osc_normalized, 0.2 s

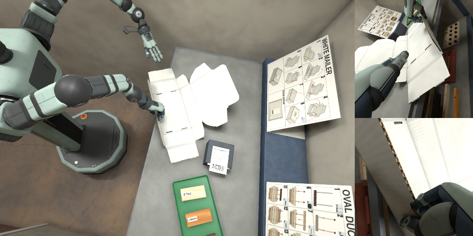R 553 -71 855, -1 -34 -94, 96 24 -10, 0, tips 14 34 103, 19 45 105, 4 44 104, -10 41 102. L 515 286 884, 9 -13 -99, -52 84 -16, 23, tips 47 -87 62, 22 -120 81, 4 -126 89, -15 -122 81. Base. Camera 595 -446 1744, 6 38 -92, 100 -3 5

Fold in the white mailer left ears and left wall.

[0.044, 0.001, -0.029, 0.002, 0.004, -0.053, 1.00, 0.000, 0.000, 0.000, 0.000, 0.000, 0.000, 0.000, 0.000, 0.000, 0.000, 0.000, 0.000, 0.262, -0.006, -0.021, -0.024, -0.015, 0.012, 0.44, 0.000, 0.000, 0.000, 0.000, 0.000, 0.000, 0.000, 0.000, 0.000, 0.000, 0.000, 0.000, 0.000, 0.000, 0.000]
